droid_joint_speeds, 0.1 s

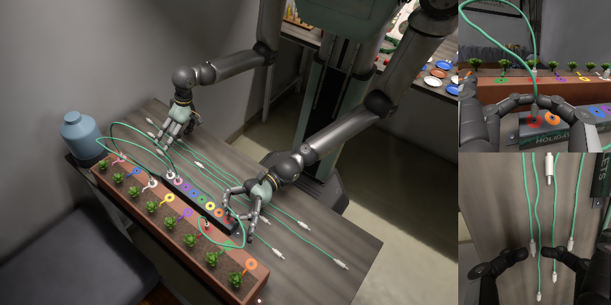R joints -1 -1 10 105 2 -93 -12, 490 -298 41, 19 -1 -98, 98 0 19, 17, tips 0 -18 129, 23 103 129, 0 16 131, -23 102 129. L joints -1 -2 -22 75 10 13 91, 642 46 88, 98 -21 -3, -21 -98 0, 1, tips 0 11 129, 23 -94 136, 0 -7 132, -23 -93 137. Torso joints 810. Base. Camera 967 321 855, -49 -41 -76, -64 77 0

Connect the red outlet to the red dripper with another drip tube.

[0.00, 0.00, 0.00, 0.00, 0.00, 0.00, 0.00, 0.86, 0.000, 0.000, 0.000, 0.000, 0.000, 0.000, 0.000, 0.000, 0.000, 0.000, 0.000, 0.000, 0.07, -0.04, 0.01, -0.16, 0.00, 0.09, 0.01, 1.00, 0.000, 0.000, 0.000, 0.000, 0.000, 0.000, 0.000, 0.000, 0.000, 0.000, 0.000, 0.000, 0.000, 0.000, 0.000, 0.00]
